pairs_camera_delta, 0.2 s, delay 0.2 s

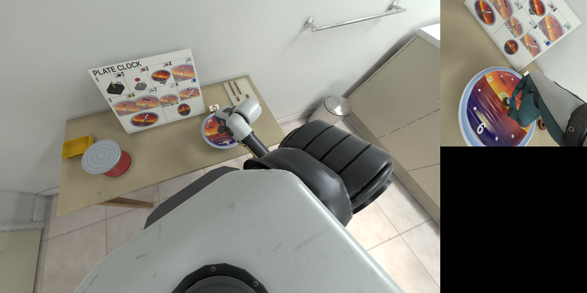R 12 -96 693, 0 42 91, -65 -69 32, 1, tips 16 34 107, 19 56 108, 6 44 65, -10 42 57, -22 41 52. Base. Head -35 65. Camera 1505, 0 -42 -91

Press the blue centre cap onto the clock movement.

position x=+1 y=+2 z=+4 grip=-1 thumb thumb_x=+0 thumb_y=+3 thumb_z=-2 index index_x=+1 index_y=-5 index_z=-3 middle middle_x=+0 middle_y=+0 middle_z=+1 ring ring_x=+0 ring_y=+0 ring_z=+0 little little_x=+1 little_y=+0 little_z=+0 | base forward=+0 left=+0 turn_left=+0.0 | head pan=+0.2 tilt=-0.1
